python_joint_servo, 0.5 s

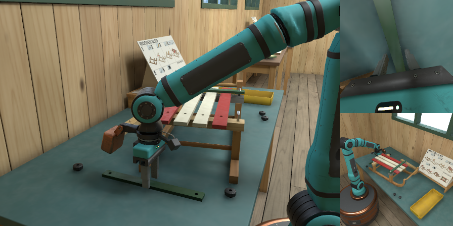R joints -14 -5 126 0 58 20, 538 117 24, 0 0 -100, 12 99 0, 46. Camera 275 813 482, 27 -91 -33, -96 -28 0
arm.servo_j([-0.238, -0.080, 2.199, 0.005, 1.020, 0.357])
arm.gripper.move(0.046)

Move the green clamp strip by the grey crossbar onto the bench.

arm.servo_j([-0.193, -0.170, 2.041, 0.004, 1.268, 0.293])
